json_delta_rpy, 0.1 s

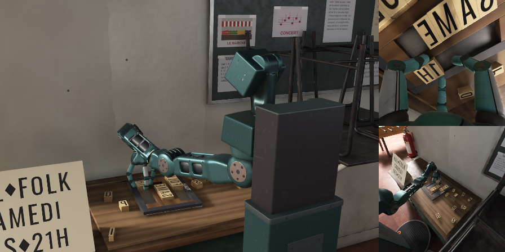R 644 127 52, -11 1 -99, -38 92 6, 57, tips 0 -39 152, 28 16 151, -34 19 152. Base. Camera -847 669 765, 86 -43 -28, -45 -89 1

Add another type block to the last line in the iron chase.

{"arm": {"position": {"x": 0.5, "y": 5.3, "z": 5.8}, "rotation": {"roll": 0.1, "pitch": -0.4, "yaw": 1.0}, "grip": 0.39, "index": {"index_x": 3.0, "index_y": 1.9, "index_z": 0.1}, "middle": {"middle_x": 1.7, "middle_y": -0.3, "middle_z": -0.1}}}
